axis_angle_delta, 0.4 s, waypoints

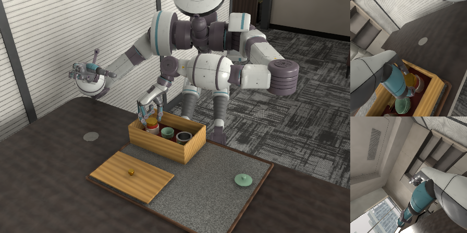R 706 -304 1149, 52 85 14, 75 -52 41, 119, tips 21 -14 152, 30 130 154, 6 130 155. L 584 -147 875, 11 8 -99, -62 78 -1, 28, tips 22 -24 153, 22 -90 154, 9 -56 79. Camera 1836 263 1760, -81 -19 -55, -21 98 -4

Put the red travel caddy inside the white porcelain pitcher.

right position: 0.0 0.0 0.0
left position: 0.0 0.0 0.0; rotation: -0.23 -0.97 0.08 0.1; gripper: 3.0; thumb: 0.0 0.1 0.0; index: 0.0 -0.1 0.0; middle: 0.0 0.1 0.1
